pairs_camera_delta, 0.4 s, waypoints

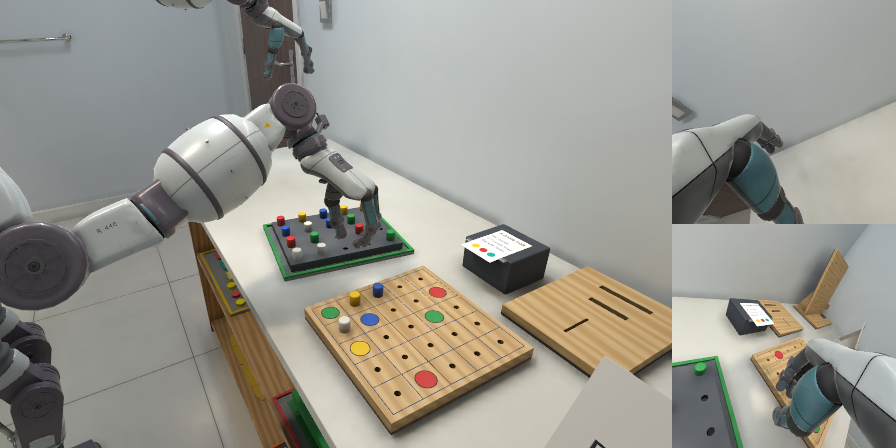R 29 18 815, 2 88 47, 83 25 -50, 22, tips 22 37 153, 33 79 154, 9 79 155. L -135 -441 1212, 3 88 47, -77 31 -55, 119, tips 22 14 152, 30 -130 154, 6 -130 154. Camera 512, -3 -88 -47

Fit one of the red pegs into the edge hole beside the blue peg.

R: position x=+19 y=-59 z=+144 rotation rx=-0.2 ry=-5.6 rz=-3.2 grip=-1 thumb thumb_x=+0 thumb_y=+0 thumb_z=+0 index index_x=+0 index_y=+1 index_z=+0 middle middle_x=+0 middle_y=+0 middle_z=+0 | L: position x=+0 y=+0 z=+0
